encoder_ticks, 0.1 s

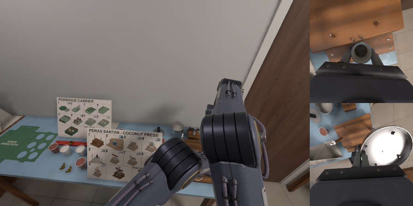R joints -44 47 -74 74 26 81 -10, 526 -234 329, 0 0 -100, -21 -98 0, 3. L joints -58 74 -18 81 -15 24 44, 455 -201 65, 34 -12 -93, -34 -94 0, 54. Torso joints 573. Base. Camera 60 7 803, 80 8 -59, 10 -100 0
1542,2585,1204,2895,2349,2974,1938,3,1383,2890,1842,2974,1880,2319,2545,54,573,0,0,2048

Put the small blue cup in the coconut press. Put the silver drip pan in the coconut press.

1541,2586,1203,2895,2347,2974,1939,0,1385,2909,1840,2970,1881,2303,2549,49,573,0,0,2048
